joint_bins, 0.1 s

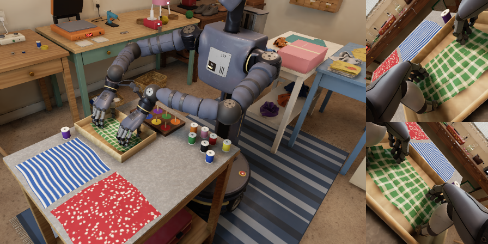R joints 62 49 -66 96 56 -59 27, 613 -215 800, 2 1 -100, 94 34 2, 73, tips 14 3 124, 21 91 125, 4 91 125, -13 91 122, -27 90 109. L joints 76 10 -86 82 41 -75 70, 610 -50 800, 2 0 -100, -99 11 -2, 63, tips 15 -9 124, 21 -86 125, 4 -87 125, -13 -86 122, -27 -87 109. Torso joints 573. Base. Camera 1101 669 1525, -61 -53 -59, -69 72 7

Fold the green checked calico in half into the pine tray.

128 127 128 127 128 128 128 216 129 128 128 128 128 128 128 128 128 128 128 128 128 128 128 128 128 128 128 128 128 128 194 128 129 128 128 128 128 128 128 128 128 128 128 128 128 128 128 128 128 128
